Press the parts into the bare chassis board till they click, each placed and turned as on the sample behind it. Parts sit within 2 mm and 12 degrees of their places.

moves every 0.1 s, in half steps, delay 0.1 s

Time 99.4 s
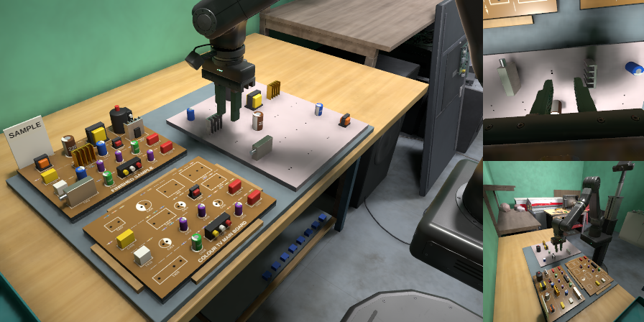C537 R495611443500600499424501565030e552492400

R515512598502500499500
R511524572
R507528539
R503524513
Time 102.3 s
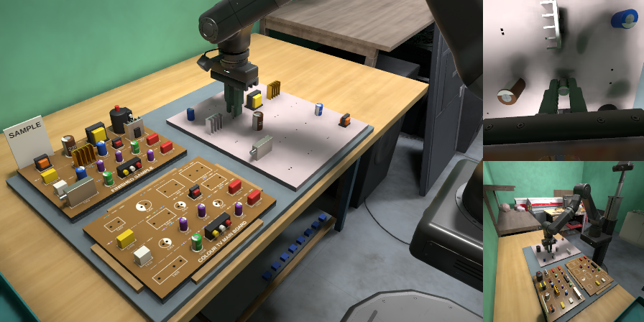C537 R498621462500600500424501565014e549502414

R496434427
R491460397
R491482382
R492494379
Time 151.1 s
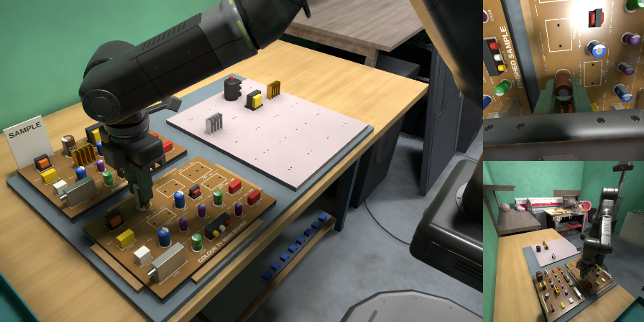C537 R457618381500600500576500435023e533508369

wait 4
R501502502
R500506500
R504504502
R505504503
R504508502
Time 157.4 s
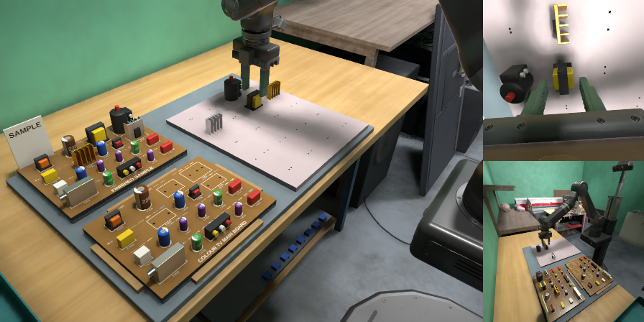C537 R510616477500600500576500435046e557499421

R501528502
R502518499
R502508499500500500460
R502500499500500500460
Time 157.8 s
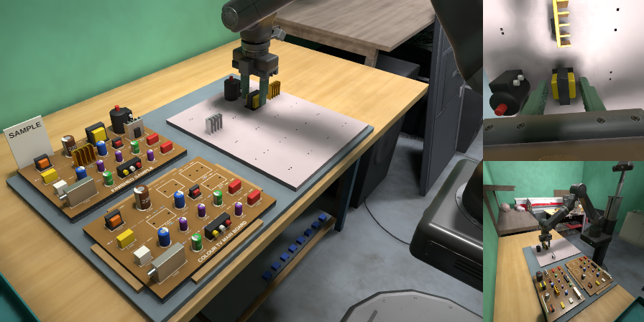C537 R510622477500600500576500435046e554502423

R502498499500500500460
hold
hold
R502500499500500500469
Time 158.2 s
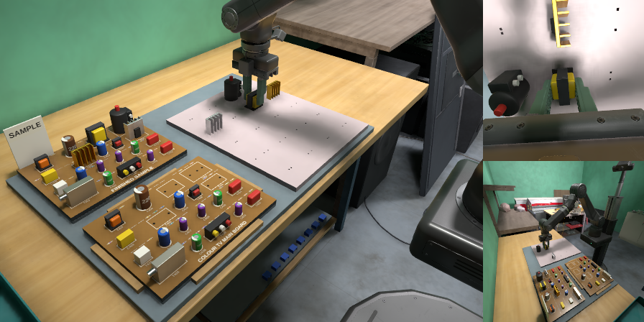C537 R510622477500600500576500435031e554502423

R500496500
R500486500
R500468497
R493440482
R485424463
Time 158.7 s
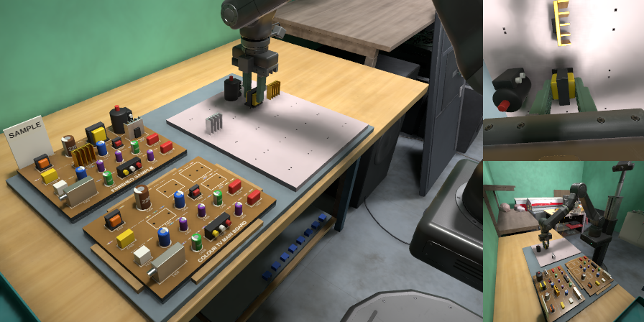C537 R510619477500600500576500435031e555501422

R469440432
R455468407
R446488393
R447496391
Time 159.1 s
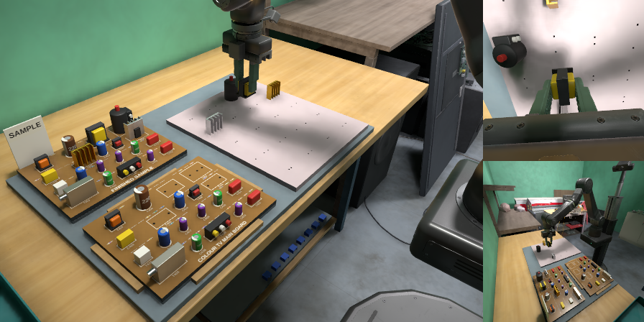C537 R503607463500600500576500435031e557493412

R448498389
R447496391
R447498391
R447500391
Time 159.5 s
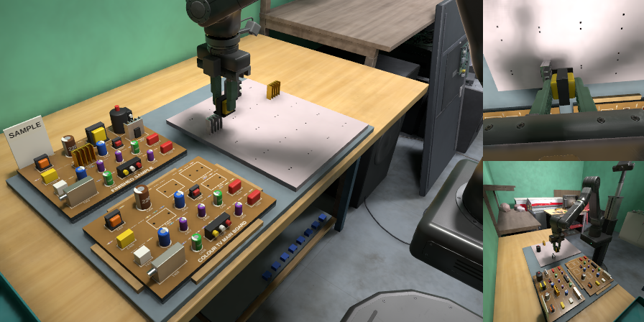C537 R491606439500600500576500435031e552492399

R447498391
R447498391
R448504392
R449514396
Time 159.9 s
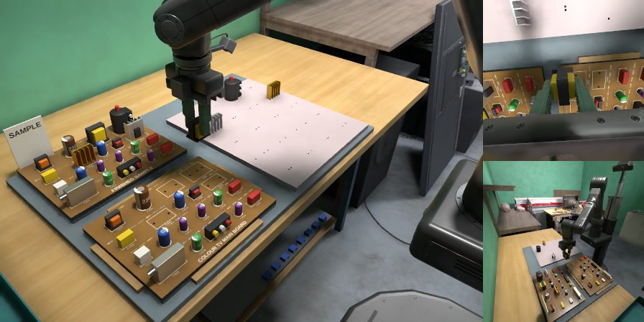C537 R478606415501600500576500435031e547493386

R458536413
R469552432
R485546463
R495528488
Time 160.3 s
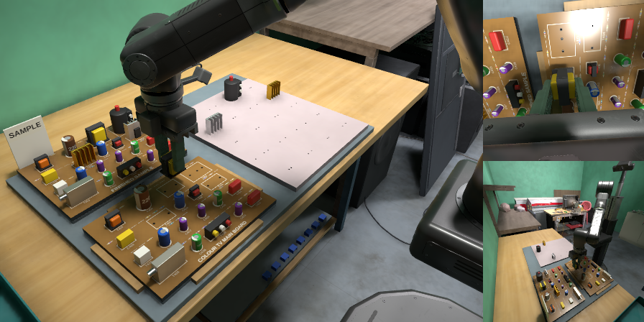C537 R468614395501600500576499435031e540500376

R502510499
R503502500
hold
hold
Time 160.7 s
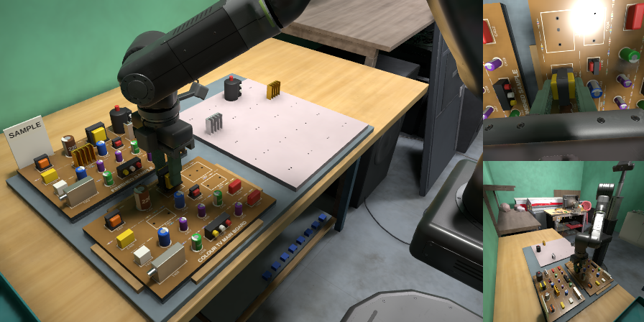C537 R467618393500600499576499435031e538502376

hold
hold
R503496503
hold
R504496502
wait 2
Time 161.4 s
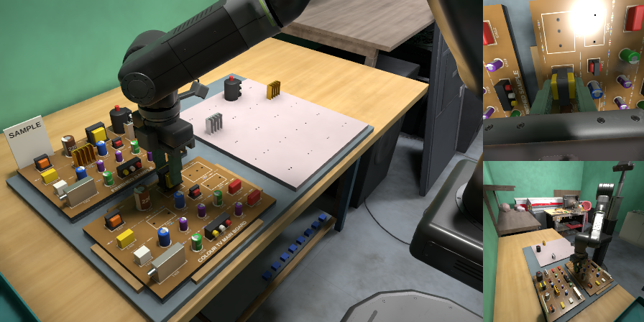C537 R468618394500600499576499435031e538502376

R502502499
R502506499
R504506502
R505504503
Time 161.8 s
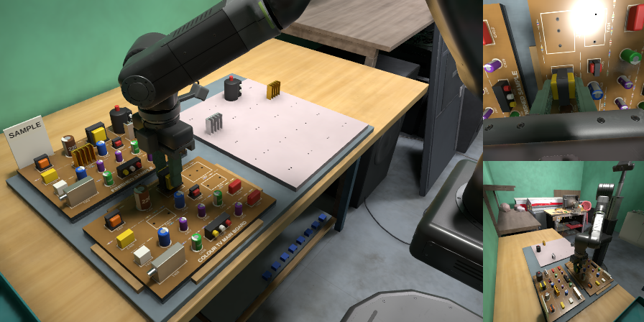C537 R468619393500600500576499435031e537502376

R504506502
R503512500502500499500
R503520500
R503528500
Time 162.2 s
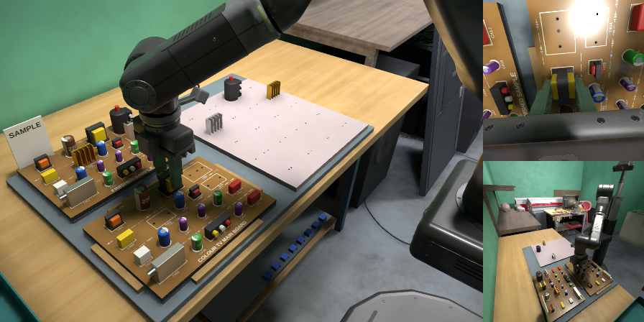C537 R467621393500600500576500435031e537503376

R504530502
hold
hold
R504518502
R504506502
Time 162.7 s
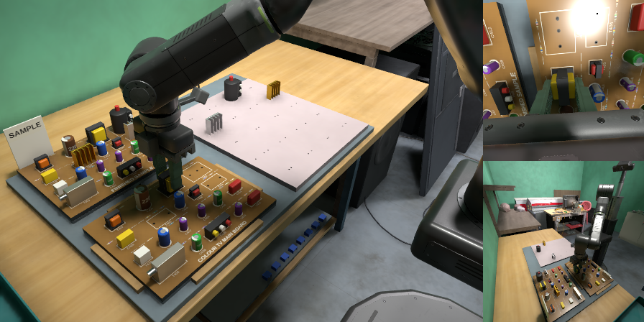C537 R467621393500600500576500435031e536504376

R504500502
R504496502
R504494502
hold
hold
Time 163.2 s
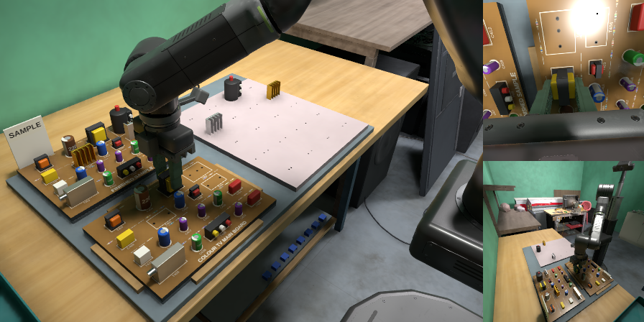C537 R467621393500600500576500435031e537503376

R504496502500500500510
R504496502500500500509
hold
hold
hold
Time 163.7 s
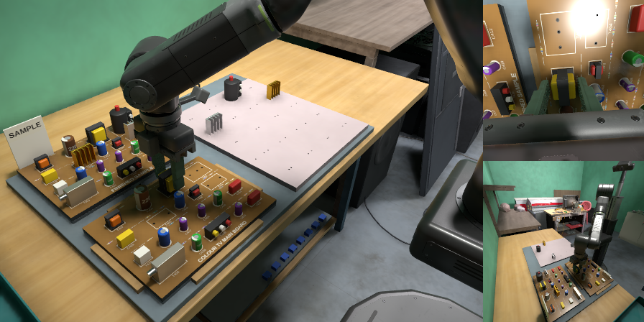C537 R468620394500600500576500435040e537503376

R502496499
R503484500
R505468506
R516448525
R531438549500500500494
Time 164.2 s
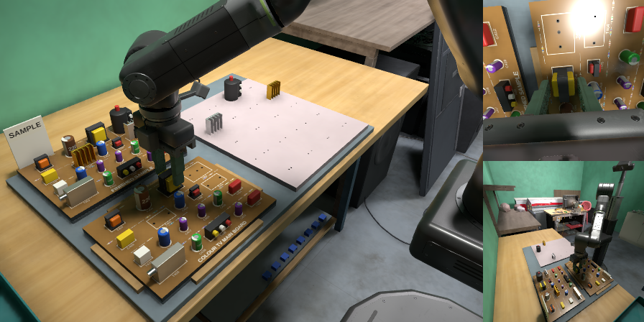C537 R468617394500600500576500435040e538501376

R546454579
R557480598
R562496607
R562498607
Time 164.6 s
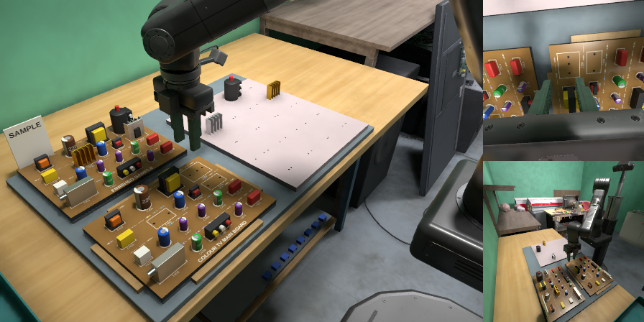C537 R477608410500600499576500435034e546494384

R562498607
R565498608
R563498609
R563500609
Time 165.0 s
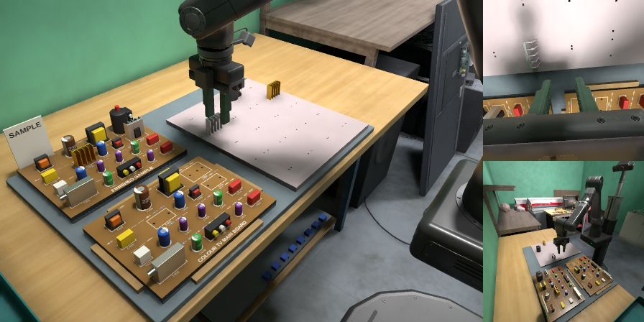C537 R491608434500600499576500435034e552491396

R562500607
R562498607
R562498607
R562500607
